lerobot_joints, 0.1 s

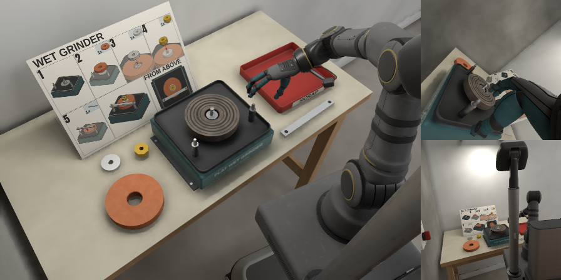R joints 21 11 2 118 60 75 -127, 413 47 167, 8 35 -93, 21 91 36, 69, tips 13 -2 104, 20 81 106, 5 80 105. Torso joints 503. Base. Camera -126 464 881, 52 -25 -81, -42 -91 2
{"j1.pos": 21.2, "j2.pos": 11.4, "j3.pos": 1.6, "j4.pos": 117.7, "j5.pos": 60.5, "j6.pos": 74.6, "j7.pos": -126.9, "grip.pos": 86, "thumb_x.pos": 12.8, "thumb_y.pos": -1.7, "thumb_z.pos": 104.4, "index_x.pos": 20.3, "index_y.pos": 80.5, "index_z.pos": 105.6, "middle_x.pos": 5.1, "middle_y.pos": 80.1, "middle_z.pos": 105.1, "t1.pos": 503.0, "forward.pos": 0.0, "left.pos": 0.0, "turn_left.pos": 0.0}

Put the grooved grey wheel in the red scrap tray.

{"j1.pos": 18.8, "j2.pos": 19.4, "j3.pos": 4.5, "j4.pos": 108.2, "j5.pos": 58.8, "j6.pos": 80.9, "j7.pos": -128.1, "grip.pos": 86, "thumb_x.pos": 12.9, "thumb_y.pos": -1.3, "thumb_z.pos": 104.5, "index_x.pos": 20.2, "index_y.pos": 80.0, "index_z.pos": 105.5, "middle_x.pos": 5.1, "middle_y.pos": 80.3, "middle_z.pos": 105.1, "t1.pos": 503.0, "forward.pos": 0.0, "left.pos": -0.1, "turn_left.pos": 0.0}
